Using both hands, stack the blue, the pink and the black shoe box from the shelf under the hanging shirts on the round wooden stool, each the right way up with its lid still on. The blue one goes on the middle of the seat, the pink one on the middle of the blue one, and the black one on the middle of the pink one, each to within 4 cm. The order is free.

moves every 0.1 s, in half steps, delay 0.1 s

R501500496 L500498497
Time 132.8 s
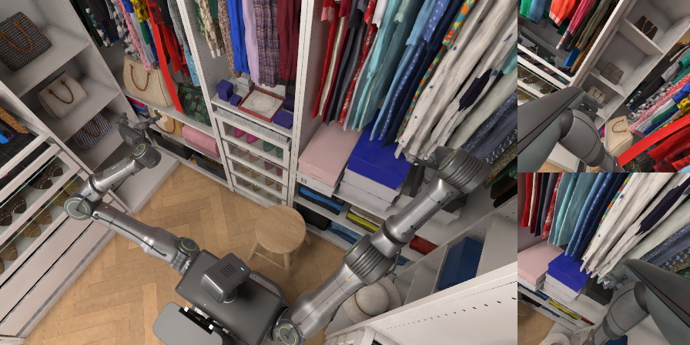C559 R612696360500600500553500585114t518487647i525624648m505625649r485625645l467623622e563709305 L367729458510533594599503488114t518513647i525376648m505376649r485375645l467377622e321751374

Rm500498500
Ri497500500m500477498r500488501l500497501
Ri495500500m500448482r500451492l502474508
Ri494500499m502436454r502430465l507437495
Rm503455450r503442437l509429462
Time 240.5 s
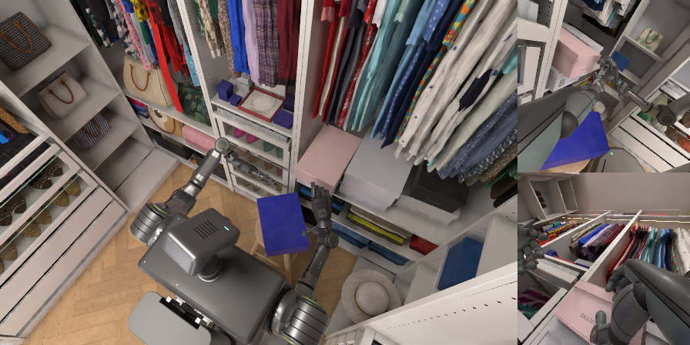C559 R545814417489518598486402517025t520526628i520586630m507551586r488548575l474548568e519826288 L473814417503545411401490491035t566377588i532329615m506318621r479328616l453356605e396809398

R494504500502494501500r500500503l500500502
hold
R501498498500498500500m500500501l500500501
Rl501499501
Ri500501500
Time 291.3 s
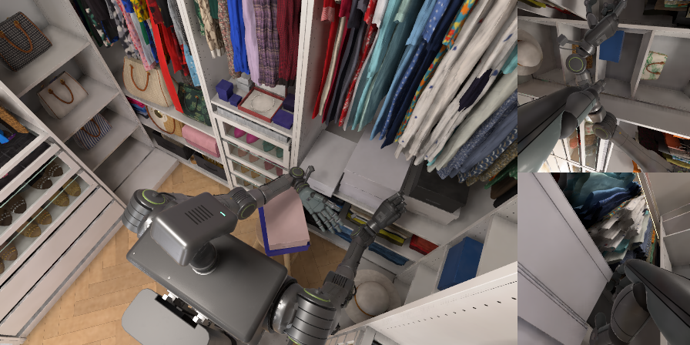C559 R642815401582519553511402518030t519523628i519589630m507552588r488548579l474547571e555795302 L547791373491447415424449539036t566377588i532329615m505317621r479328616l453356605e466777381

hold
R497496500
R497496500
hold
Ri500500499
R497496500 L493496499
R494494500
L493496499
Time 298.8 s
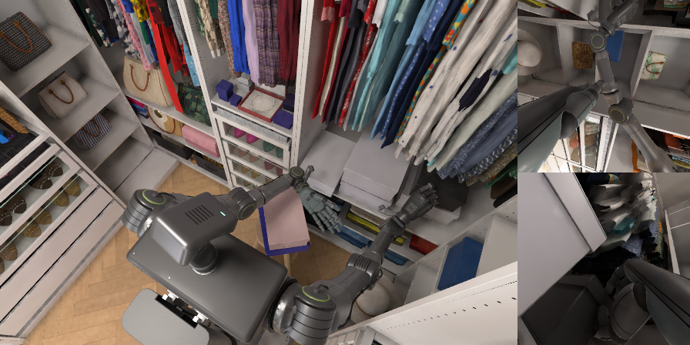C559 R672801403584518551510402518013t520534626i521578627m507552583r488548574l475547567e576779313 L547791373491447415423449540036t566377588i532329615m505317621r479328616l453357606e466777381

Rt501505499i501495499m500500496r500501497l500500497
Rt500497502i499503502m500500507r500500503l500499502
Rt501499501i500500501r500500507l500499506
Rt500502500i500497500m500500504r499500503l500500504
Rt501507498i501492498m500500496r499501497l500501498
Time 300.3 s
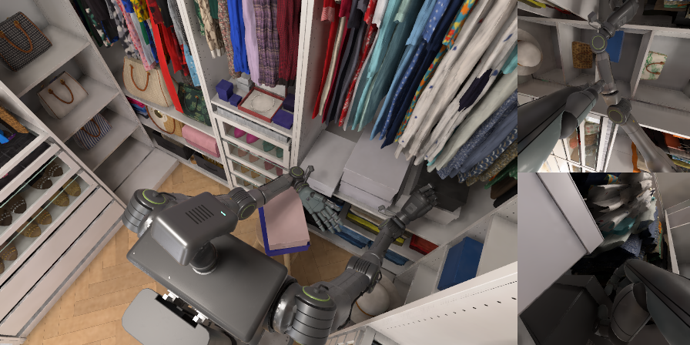C559 R671801402584518551510402518011t520536628i521577629m508552576r488550567l474550561e575780311 L547791373491447415423449540036t566377588i532329615m505317621r479328616l453357605e466777381

R473496473500504500500t501509496m500501499r500502499
R467496471
R464496468501506498500
R464494468501506498500
R463496470500508500500
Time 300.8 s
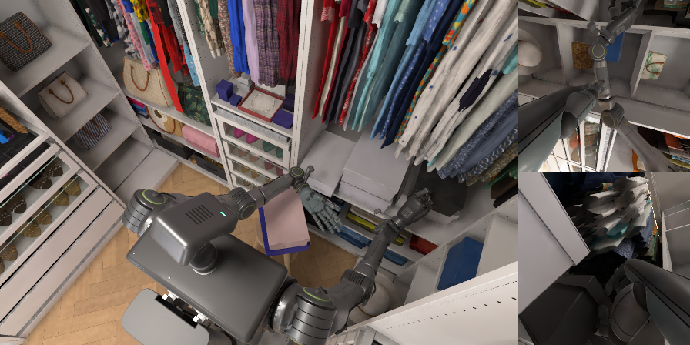C559 R665801396586518548511402518012t520536628i521577630m508554574r488552566l474550560e570788301 L547791373491447415423449540036t566377588i532329615m505317621r479328616l453357605e466777381

R464496471498508499500
R464496471500508497500
R463496470501508498500
R463496470501508498500
R463496473500508500500
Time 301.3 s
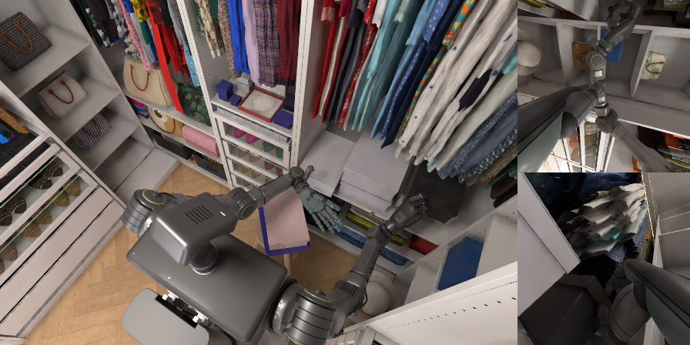C559 R658801390589518543512402517012t520536628i521576630m508554574r488552566l474550560e563794293 L547791373491447415423449540036t566377588i532329615m505317621r479328616l453357605e466777381

R466496473500508500500
R467496477500506500500
R473496479501506498500
R479496484t501508498i501492497
R484500488
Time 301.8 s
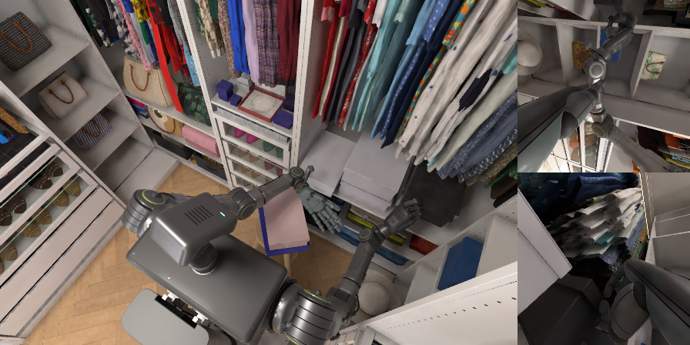C559 R652800384591518538513402517000t521544624i522570627m508554574r488552566l474550560e556798288 L547791373491447415423449540036t566377588i532329615m505317621r479328616l453357605e466777381

R490498494500502500500t500503500i500497499
R494496498t499494503i499503503m500498510r500497509l501497508
Rt499496503i499501504m500498514r500496512l501496511
R497496500t499501503i500499503
Ri501496501l500500504
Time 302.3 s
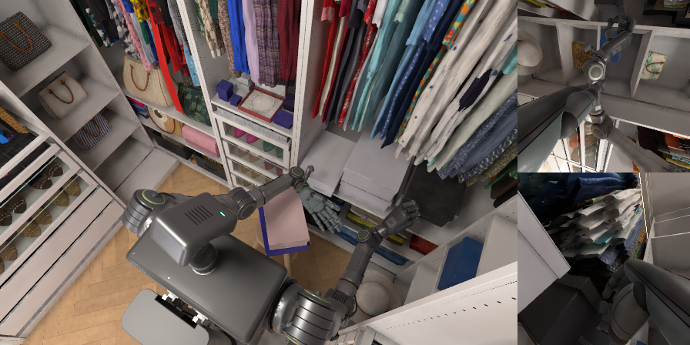C559 R650800383591518537513402516000t521542627i522569630m508551585r488548576l475546569e554799287 L547791373491447415423449540036t566377588i532329615m505317621r479328616l453357605e466777381

Rt500505500i501495500
R497498497t500505500i500495500
R500502494503494497500i500496500
R501510490504488495500t500502499i500497498l500500499
R502520483508480491500t501503498i501495497m500500496r500500496l501500497
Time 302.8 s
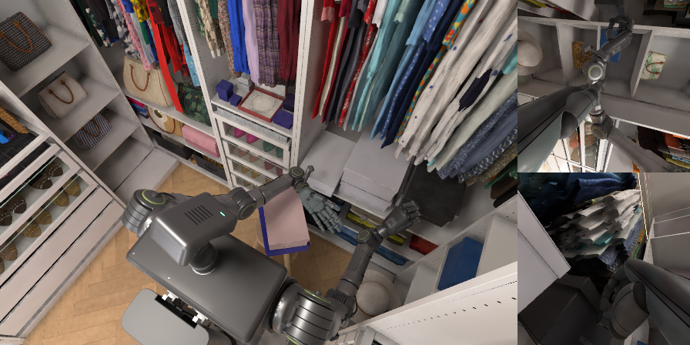C559 R650801383591517539512402516000t520549629i522563631m508551588r488548578l474547571e554799287 L547791373491447415423449540036t566377588i532329615m505317621r479328616l453357605e466777381

R504528477509474489500t501502498i501496498
R505534473512468486500m500500496l501501497
R505534476513466488500t500502499m500500497r500501497l500501497
R504528480511472491500m500501497
R502520486508478494500t500502499i500498499r500501498
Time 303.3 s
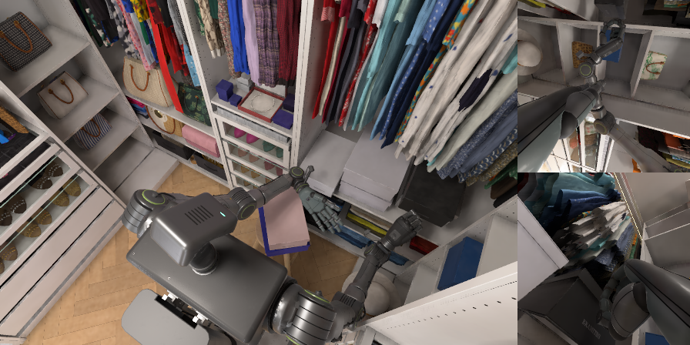C559 R651807379582507557502400510000t521548628i523562630m508552583r488548573l475548566e560797283 L547791373491447415423449540036t566377588i532329615m505317621r479328616l453357605e466777381

R497498497500500500500
R497500497
hold
Ri500499499
Rt500501499
R493498502501502498500
R483504507503506497500
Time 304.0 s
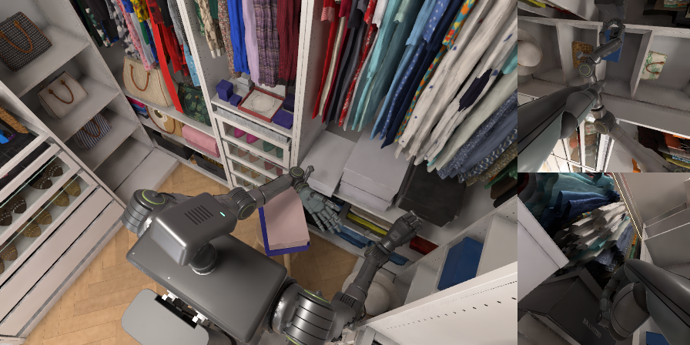C559 R651807379582507557501400510000t521548628i522563630m508553581r488549572l475548566e561797283 L547791373491447415423449540036t566377588i532329615m505317621r479328616l453357605e466777381

R474510512505508494500
R470510516507510492500
R473508513505510494500
hold
hold
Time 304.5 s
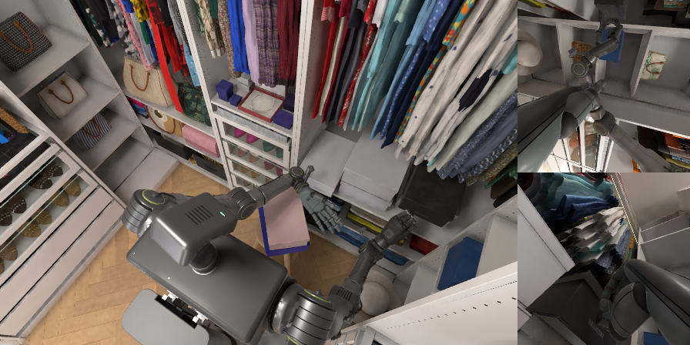C559 R647810381586501551498400506000t520548628i522562630m508553581r488549572l475548566e558797291 L547791373491447415423449540036t566377588i532329615m505317621r479328616l453357605e466777381

hold
hold
hold
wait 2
Rt500498503i499507504m500500503
Rt498475518i496533511m499506523r499500512l501498503
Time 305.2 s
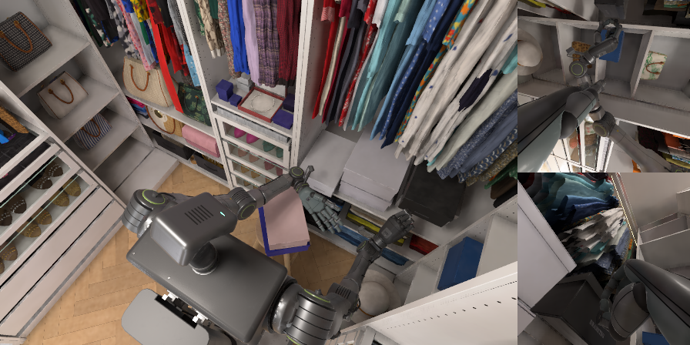C559 R646810381586501551498400506000t520547628i522564631m508552582r488549572l475548566e558797291 L547791373491447415423449540036t566377588i532329615m505317621r479328616l453356605e466777381

Rt497440517i499567506m496538548r497516545l502499527
R497496500t496422499i502572496m494579544r495564560l496530556
Rt499435481i506550489m499593518r497603534l489583544
Rt498466481i504523491m501564496r498588502l485598505
Rt501489490i502513492r502546486l493567479
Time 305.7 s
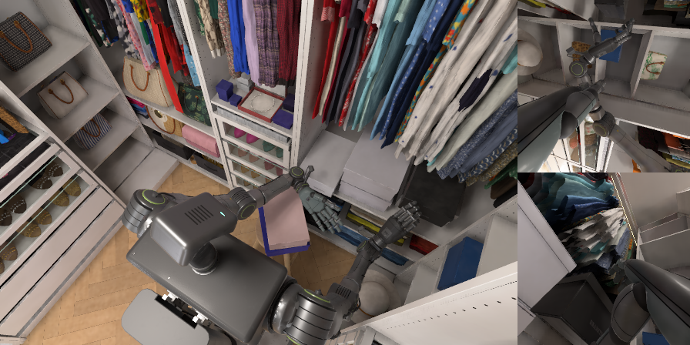C559 R646810381586501551498400506114t517462632i524645632m504640632r484629634l467603626e558797291 L547791373491447415423449540036t566377588i532329615m505317621r479328616l453356605e466777381

Rt501497495i501507494m501507496l500524482
Rt501500498i501499501m500500501r501501500l504501499
R507498501500498500500t500504502i500493507m500496505r500495505l504494506
R521498503500494500500t500507508i500490510m500492508r500492508l502492508
R536496505500492500500t500510510i500489509m500490509r500490509l501491508
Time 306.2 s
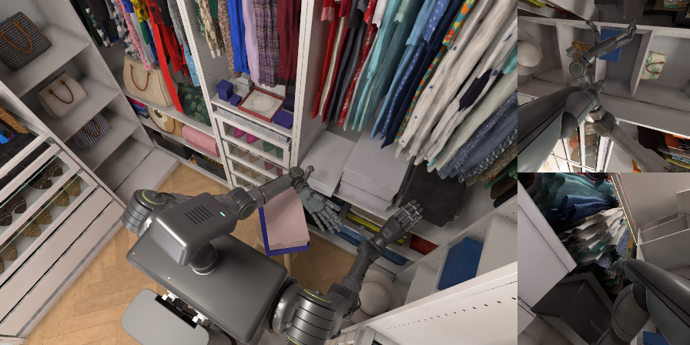C559 R647810382586501552498400506114t518459627i525648632m505651630r485651626l466641608e558797291 L547791373491447415423449540036t566377588i532329615m505317621r479328616l453356605e466777381

R543498506500490500500t500511509i500489509m500489509r500489509l500491508
R543496508500490500500t500512507i500489508m500489509r500489509l500497503
R542496507500490500500i500494504m500490508r500490507l500497503
R536496508499490502500t500505503i500495503m500495504r500495503
R529496507499492502500t500503502i500498501m500496502r500497502
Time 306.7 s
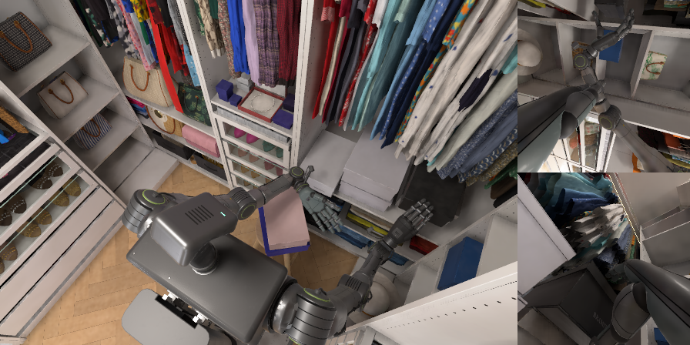C559 R657810384581501559497400505114t518476640i525633643m505634645r485634639l466631617e569789299 L547791373491447415423449540036t566377588i532329615m505317621r479328616l453356605e466777381

R526496507499492502500t500503502
R522494506500492500500i500497501m500497501
R516492503t500495496i501500500m500499500
Rt500501500m500500499
Rt500502501
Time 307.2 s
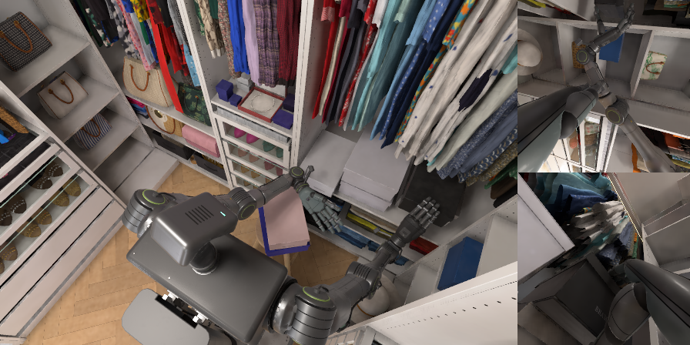C559 R662810385578501563497400505114t518476641i525631645m505631645r485633640l466631617e575782306 L547791373491447415423449540036t566377588i532329615m505317621r479328616l453356605e466777381

Rt501500501i500499501m500500501r500499501l500499500
Rt501500500i499495503m500497503r500495503l500496503
Rt500503502i499494504m500496503r500494503l500495503
Rt499507503i500493503m500494503r500494503l500495504
Rt500506503i500497501m500494502r500495502l500495503
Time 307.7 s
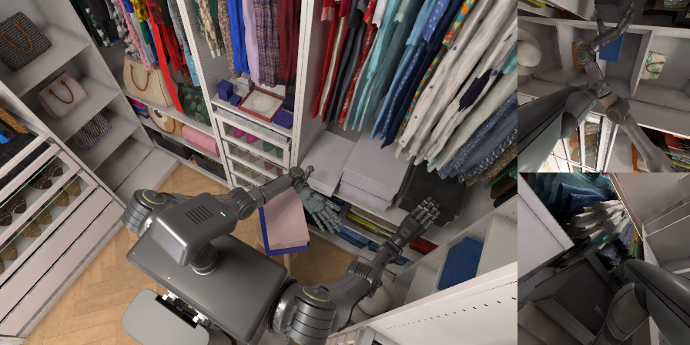C559 R663810385578501562497400505114t518480643i525628647m505628647r485628643l466626620e576782307 L547791373491447415423449540036t566377588i532329615m505317621r479328616l453356605e466777381

Rt500505503m500495502r500495501
Rt500503502m500495501r500495500l500497502
Rt500502501m500495500r500495500 Ll500501501
Rt500501500r500495500 Ll500498497
Rm500496500r500495500l501498501
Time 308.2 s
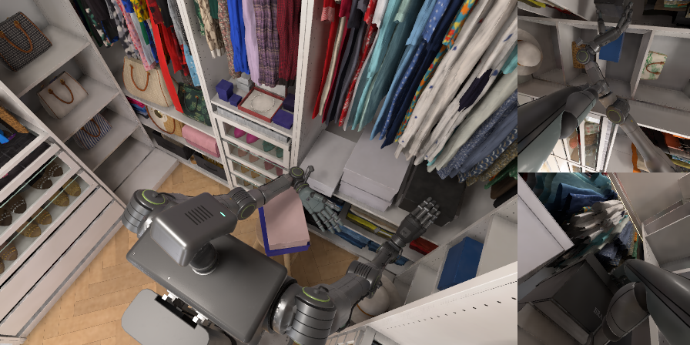C559 R663810385578501562498400505114t518483645i525625648m505619649r485619645l466621623e576782307 L547791373491447415423449540036t566377588i532329615m505317621r479328616l453358607e466777381

Rm500495500r500495500l501496502 Ll499496495
Rm500495500r500495500
Rm500495500r500495500
Rm500495500r500495500l500498501
Rm500495500r500495500l500498501
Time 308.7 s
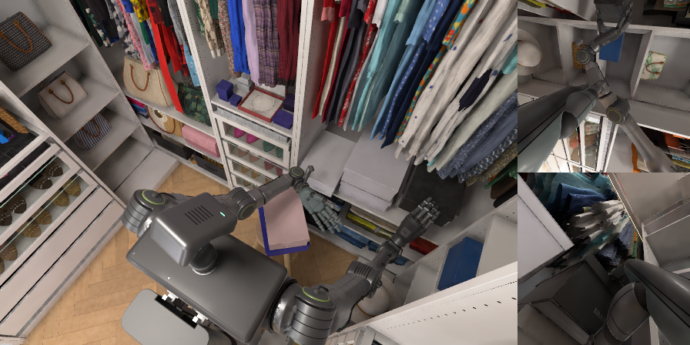C559 R663810385578501563497400505114t518483645i525624648m505613649r485612645l467617625e576782307 L547791373491447415423449540036t566377588i532329615m505317621r479328616l453356605e466777381

Rm500495500r500495500l500497501
Rt500513504i500498501m499500500r500503500l500497501 Ll500501501
Rt500523505i500494502m500498500 Ll500498497
Rt501534505i500487503m500494499
Rt501541503i500479505m500488499r500498500 Ll499496495
Rm500486499r500496500
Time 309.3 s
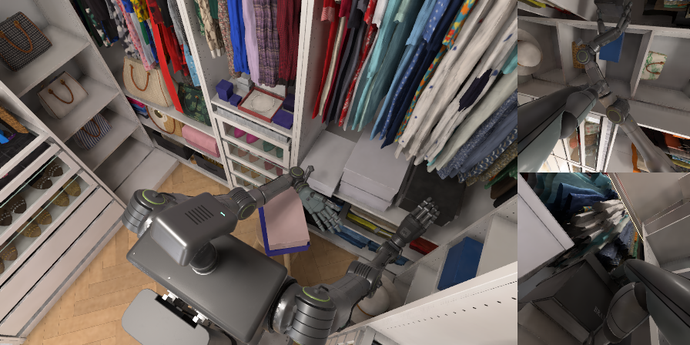C559 R663810385578502562498400506110t518490647i524624649m505612649r485612645l467613627e576782307 L547791373491447415423449540036t566377588i532329615m505317621r479328616l454357606e466777381

Ri500480504m500485499
Rm500486499r500499500
Rr500501500
Rt500536502i500483503
Ri500484503r500499501
Rr500498501
Rt499536502r500496500
Rr500496500
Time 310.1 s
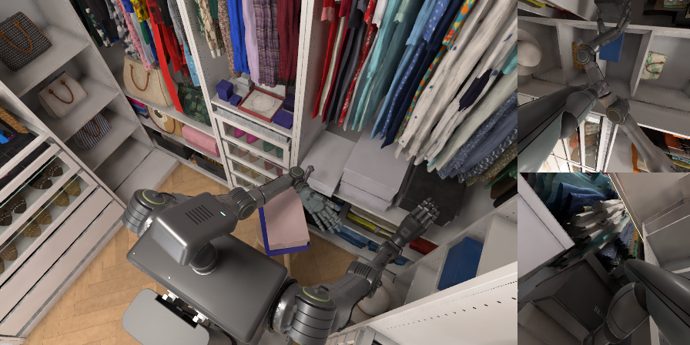C559 R663810385578502562498400506105t518492648i524619650m505612649r485612645l467613627e576782307 L547791373491447415423449540036t566377588i532329615m505317621r479328616l453358606e466777381

Rr500497500
Rr500499500
Ri500485503
Rt499535502
Ll500501501
Ll500498497
hold
Ll499496495
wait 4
Rt499535502
hold
Rt498535502
hold
Ll500501501
Rt499534502i500485503 Ll500498497
hold
Ll499496495
hold
Rt498534503m501486500
hold
hold
hold
Ri500486503m500485499
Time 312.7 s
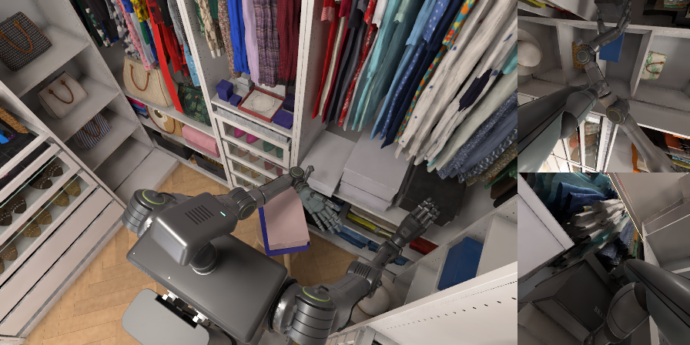C559 R663810385578502562498400505106t517492648i524620649m505612649r485612645l467613627e576782307 L547791373491447415423449540036t566377588i532329615m505317621r479328616l453356605e466777381

Rr500498501
hold
Ri500484503r500496500
Rt499533502
hold
Ri500486503r500499500
Rt499534503i500487503 Ll500501501
Ll500498497
Rt499533503i500484504r500498501
Rm500486500 Ll499496495
Rr500497500
hold
Ri500481504
Rr500499500
hold
Ri500484503
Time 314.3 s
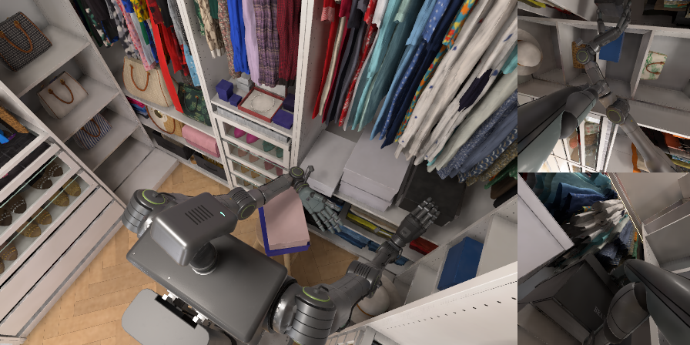C559 R663810385578502562498400505106t517491647i524619650m505611650r485611645l467613627e576782307 L547791373491447415423449540036t566377588i532329615m505317621r479328616l453356605e466777381

hold
hold
Ri500486503r500498500
Ri500487503
hold
Ri500484503 Ll500501501
Rt500533503 Ll500498497
hold
Ri500486503 Ll499496495
Ri500487503
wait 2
Ri500484504r500499500
hold
Rt500532503i500481504
Ri500481504m500487499
Ri500483504m500488499r500500501
Rt500534503i500483504m500490500r500501500
Rr500499500
Rr500497500
Rr500498500 Ll500501501
Rr500501500 Ll500498497
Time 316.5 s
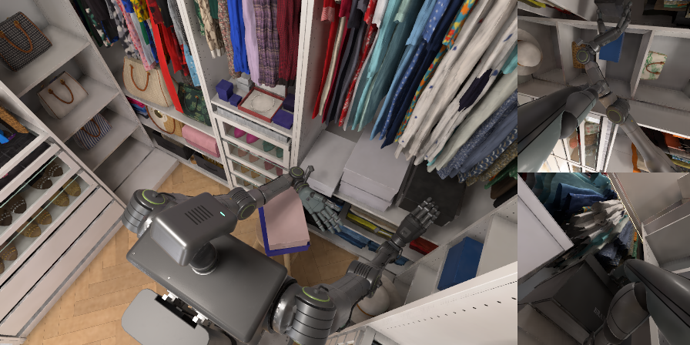C559 R663810385578501562498400505108t517490647i524622649m505610650r485610645l467613627e576782307 L547791373491447415423449540036t566377588i532329615m505317621r479328616l453357605e466777381

hold
Ll499496495
Rr500498500
hold
Rr500499500
Rr500502500
hold
Rr500499500
R496496499r500496500 L498496499499500502500
R498496499499502502500r500497500 L502496501499500504500
